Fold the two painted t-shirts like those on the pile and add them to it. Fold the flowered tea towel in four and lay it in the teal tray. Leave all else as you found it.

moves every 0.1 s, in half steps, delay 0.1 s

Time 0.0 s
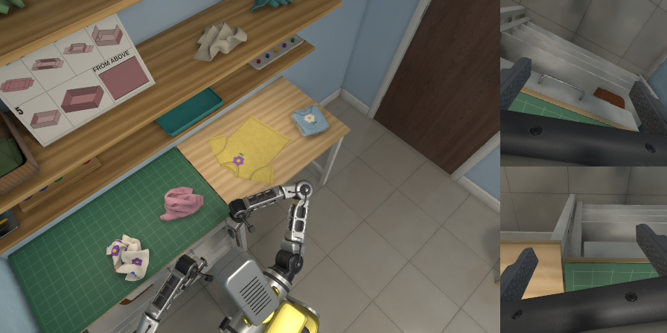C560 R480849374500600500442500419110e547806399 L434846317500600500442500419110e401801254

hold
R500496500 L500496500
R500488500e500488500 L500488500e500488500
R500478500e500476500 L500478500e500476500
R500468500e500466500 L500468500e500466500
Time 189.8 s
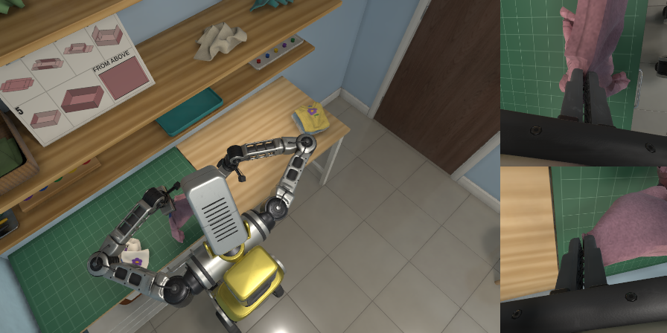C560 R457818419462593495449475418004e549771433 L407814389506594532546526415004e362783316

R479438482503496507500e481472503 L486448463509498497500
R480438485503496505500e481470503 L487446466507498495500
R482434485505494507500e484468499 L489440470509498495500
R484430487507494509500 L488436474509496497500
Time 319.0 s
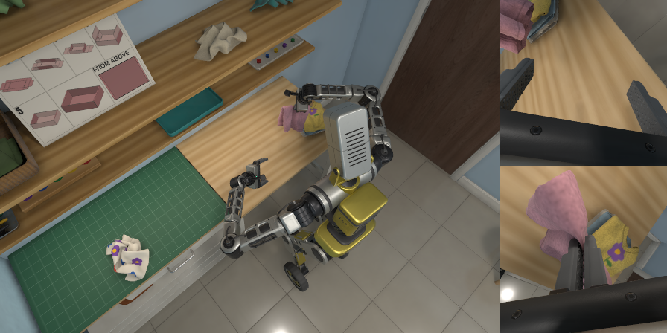C560 R551817525484592537500463593004e631780506 L512844446560552560500575434104e475812341

R527498573513484496500 L520500515521512506500
R526498575513484494500 L520500515523512506500
R526498575511482494500 L517500517523512506503
R527498573511482496500 L517500517521512506500
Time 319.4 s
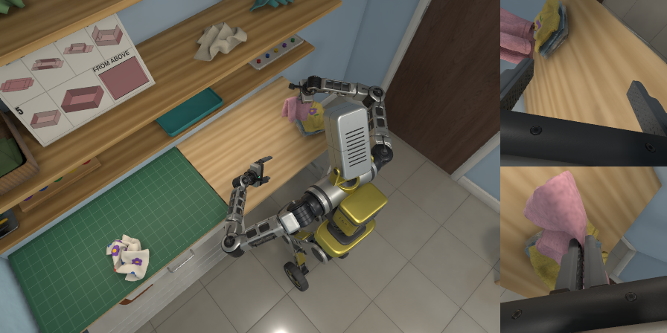C560 R556817539482589542489456589004e637781506 L516844449563546562492584446104e475817343

R529498574511484496500 L520500515521512506500
R527498573513484496500 L520500515523512506500
R526498575513484496500 L520502515523512506503
R527498573511484496500 L520500515521512506500
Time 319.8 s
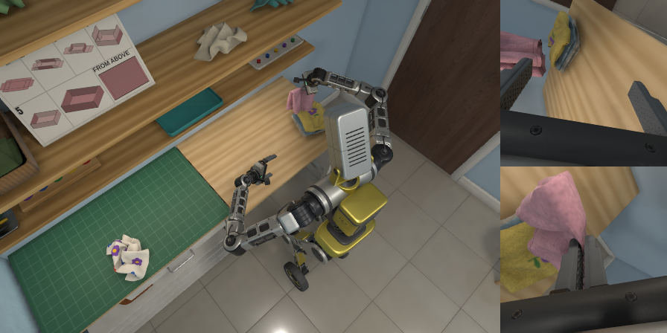C560 R563816557479586547474449582004e640783506 L521844453568537564483592465107e477823346

R523498569511484496500 L518500515519512505500e505520519
R516498541 L511500510513508504500
R506498513
R500498500502500500500
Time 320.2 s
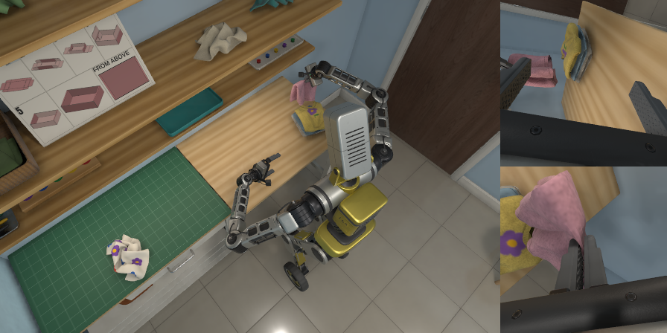C560 R568816571477583550465445576004e641784506 L524844456572531563477595480110e478828350

hold
hold
hold
hold
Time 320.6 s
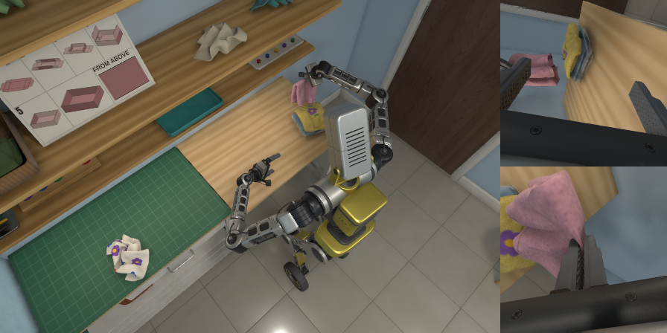C560 R568816571477583551465444575004e641784506 L524844456572531563477595480110e478828350

hold
R500500500500498500500
hold
hold
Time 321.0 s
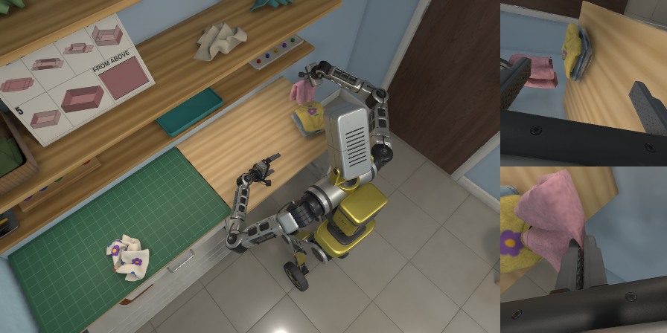C560 R568816571477583551465444575004e641784506 L524844456572531563477595480110e478828350

hold
hold
hold
hold
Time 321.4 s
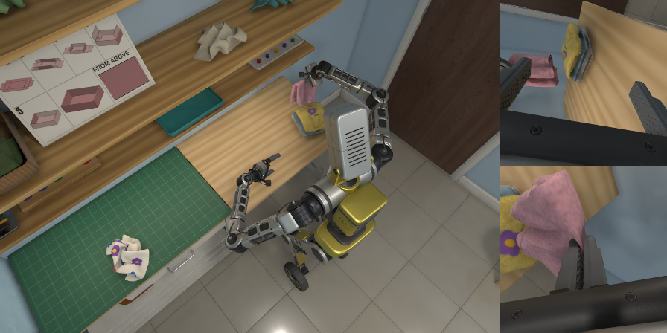C560 R568816571476583551464444575004e641784506 L524844456572531563477595480110e478828350

hold
hold
hold
hold
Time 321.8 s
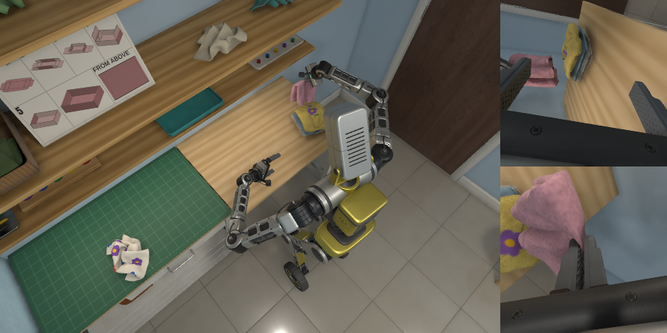C560 R568816571476583551464444575004e641784506 L524844456572531563477595480110e478828350

hold
hold
hold
hold
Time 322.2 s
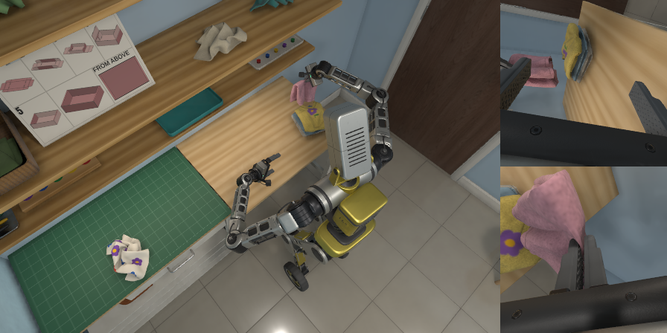C560 R568816571476583551464444575004e641784506 L524844456572531563477595480110e478828350

hold
hold
hold
hold
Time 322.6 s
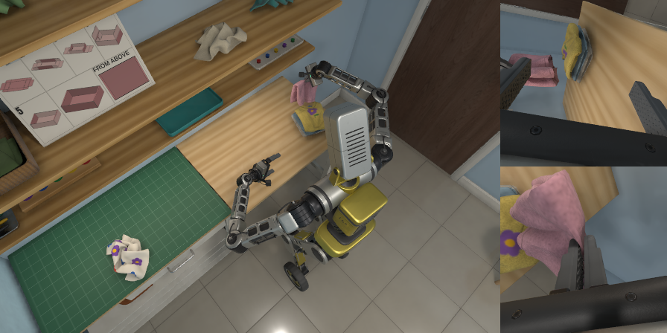C560 R568816571476583551464444575004e641784506 L524844456572531563477595480110e478828350

hold
hold
hold
hold
